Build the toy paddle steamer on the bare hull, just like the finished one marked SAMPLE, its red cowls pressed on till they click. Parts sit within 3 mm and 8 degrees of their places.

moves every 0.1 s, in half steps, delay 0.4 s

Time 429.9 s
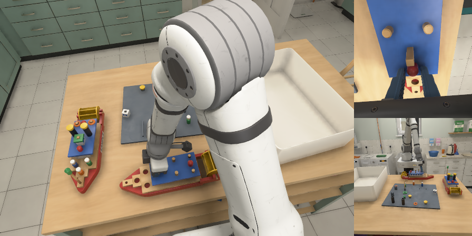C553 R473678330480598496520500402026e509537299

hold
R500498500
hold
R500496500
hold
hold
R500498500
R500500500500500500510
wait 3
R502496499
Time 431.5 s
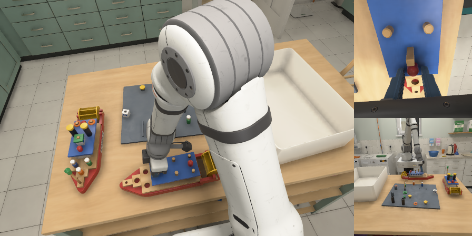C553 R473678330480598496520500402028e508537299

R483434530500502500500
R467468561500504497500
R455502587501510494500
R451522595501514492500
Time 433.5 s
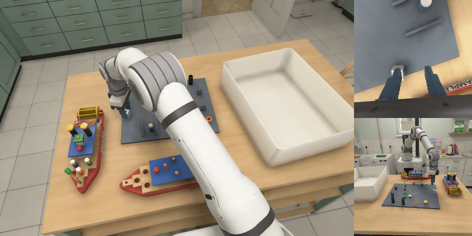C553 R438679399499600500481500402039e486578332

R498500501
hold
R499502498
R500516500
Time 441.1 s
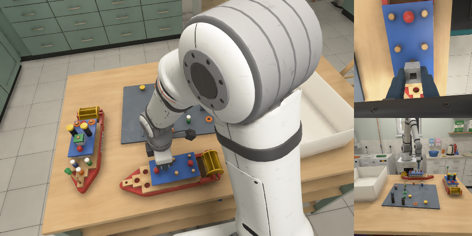C553 R482668332499600499520500402024e514532291

R499504498
R500508500
R500512500
R500512500
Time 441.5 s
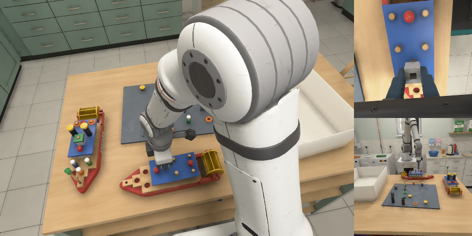C553 R482668332499600499520499402024e514532292

R502512499
R500512500
R500512500
R500512500
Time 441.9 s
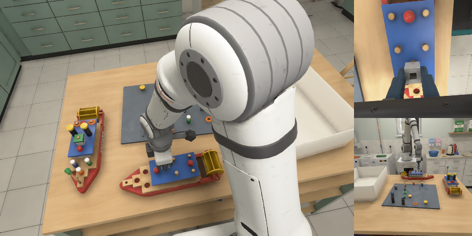C553 R482669332499600499520500402024e513533292

R502512499
R500512500
R500510500
R500510500
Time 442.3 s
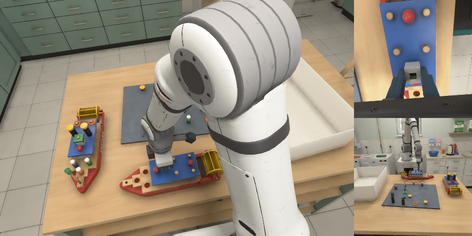C553 R482672332498600499520500402024e512534294

R502512499
R500512500
R500508500
hold
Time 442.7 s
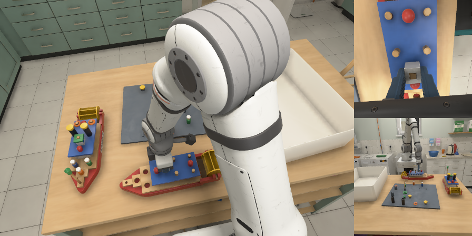C553 R482674332499600499520500402024e510535296

hold
R500500500500500500510
hold
hold
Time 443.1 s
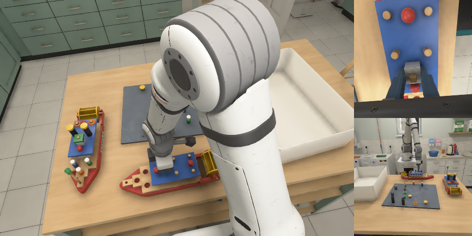C553 R482677332499600499520500402024e509536298

hold
R500496500
R500478500
R498454501500500500509
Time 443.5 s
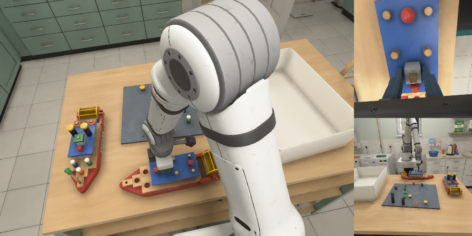C553 R482677332499600499520500402034e509536298

R498430510
R496426527
R491458562500508503500
R485496595498516507500
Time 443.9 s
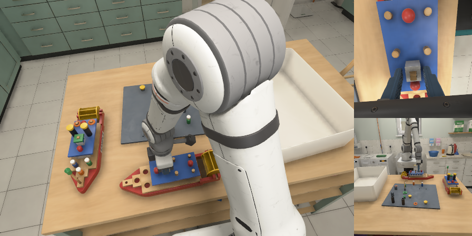C553 R482674332499600499520500402034e510535297

R482520613498520510500
R483522615499522511500
R484522612502524512500
R482522613502524512500
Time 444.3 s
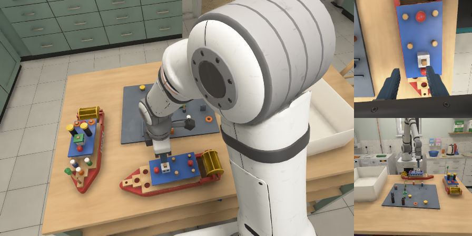C553 R481663340497600500516500401043e516531291

R480524615502524512500
R482522613502524512500
R484522612503524513500
R482522613503524513500
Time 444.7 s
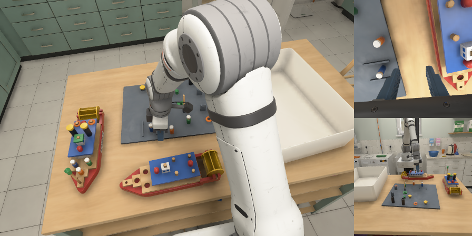C553 R478667364489599500501500400043e513539307

R483522615505524512500
R480522615505524512500
R482522613505524512500
R482522613505524512500
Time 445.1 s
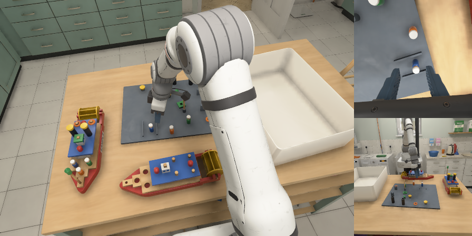C553 R474671387481598503484499401043e512549321

R483522615506524511500
R482522616506524511500
R482522616506524511500
R483522615506522511500
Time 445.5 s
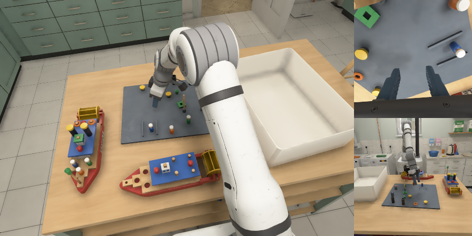C553 R471676411474596508468499405043e511563334

R484520609508520509500
R485522598506516508500
R488526567
R494530536
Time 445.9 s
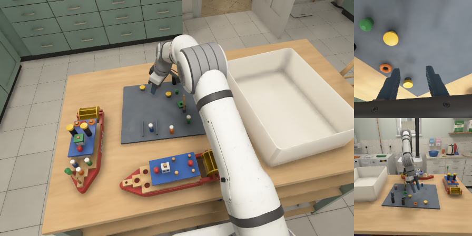C553 R468680434470594516453499412043e511580345

R497518513503502500500
R500506503
hold
hold
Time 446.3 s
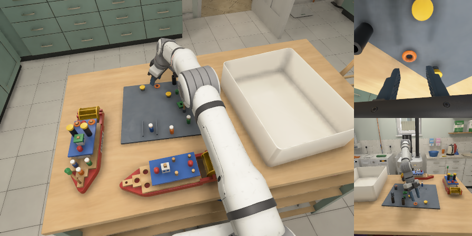C553 R465685451467592521445499416043e510602353

R500518500
R500532500
R500538500
R500526500
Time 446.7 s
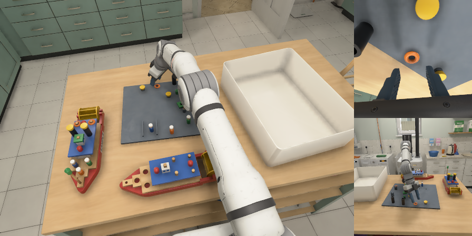C553 R465687452468592522445500417043e510606354

R500514500
R500504500
R500500500
R500498500500500500472
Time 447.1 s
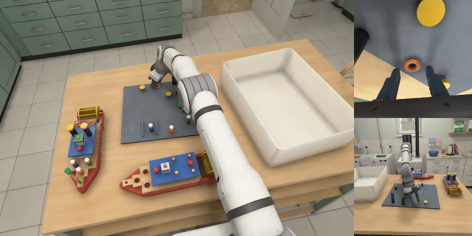C553 R465693452468592522445500417043e510610355

R500498500
hold
hold
hold
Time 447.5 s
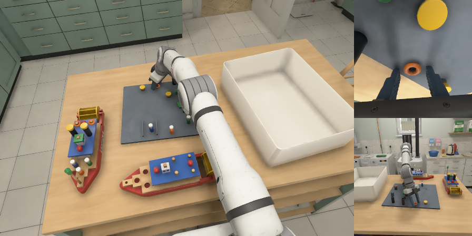C553 R465694452468592522445500417043e510611355

hold
R500496497
R501484494
R504466489500498500500
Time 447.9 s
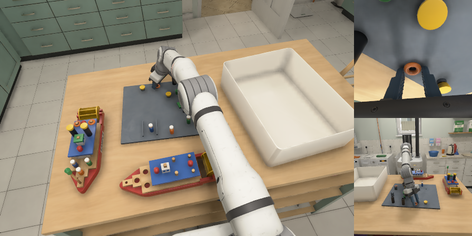C553 R465694452468592522445500417029e510611355

R512456464500488500500
R520454439500478500500
R525462420500470500500
R527472416500464500500
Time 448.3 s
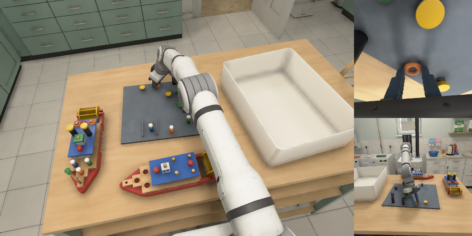C553 R465692452467592522445500417028e510610354

R525482414497462500500
R527484413497460500500
R526486412497460500500
R527486410499460498500
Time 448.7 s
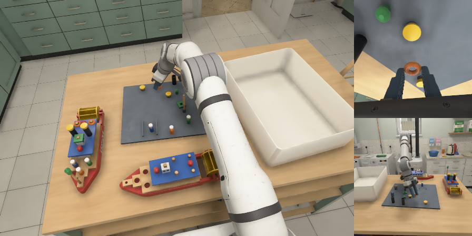C553 R469684439464592517459501409028e512590350

R528488412499460498500
R528486412500460500500
R527486413498462501500
R527486413497462500500
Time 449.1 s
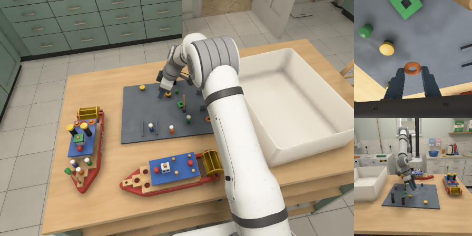C553 R474680421461592506485501401028e516576344

R528488412497460500500
R528488412499460498500
R530486413499460498500
R530486413499460498500
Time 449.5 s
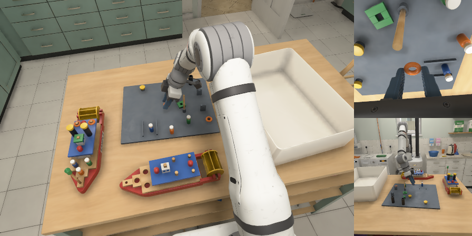C553 R480678404461592496512501401028e519565338

R530486413497460500500
R530486413498460501500
R530486413500462500500
R530486413499462498500
